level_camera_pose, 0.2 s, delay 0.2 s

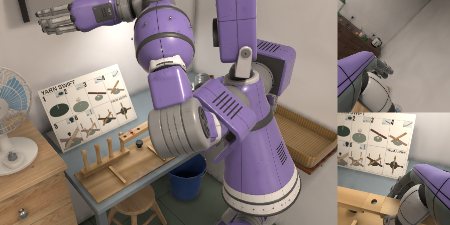R -5 856 1219, -38 87 -32, -65 0 76, 28, tips 15 24 124, 24 67 126, 7 68 125, -10 43 56. L -236 229 736, -76 20 62, 62 -6 78, 96, tips 15 12 123, 21 -106 124, 4 -106 125, -13 -107 122. Base. Camera 1014, 0 57 82, 100 0 0
R499714555462587468435500576028t500500500i500500500m500500500r500500500 L441557434424520562562494578096t500500500i500500500m500500500r500500500 B500500500

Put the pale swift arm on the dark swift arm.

R516712574459587471441500581013t503526492i498487496m499488496
